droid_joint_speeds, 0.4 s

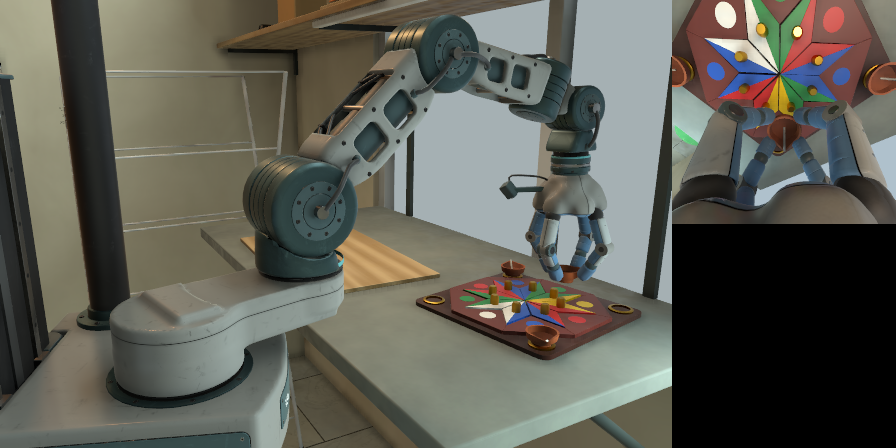R joints -33 11 40 72 5 66 -13, 651 261 77, 4 -2 -100, 86 52 2, 41, tips 0 -29 157, 30 0 157, 0 30 157, -30 0 157. Torso joints 585. Base. Camera 175 -570 368, 10 97 -23, 99 -11 -2

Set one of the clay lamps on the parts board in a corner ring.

[0.32, -0.21, 0.71, -1.16, 0.18, 0.44, -0.24, 0.84, 0.000, 0.000, 0.000, 0.000, 0.000, 0.000, 0.000, 0.000, 0.000, 0.000, 0.000, 0.000, 0.000, 0.000, 0.000, 0.000]
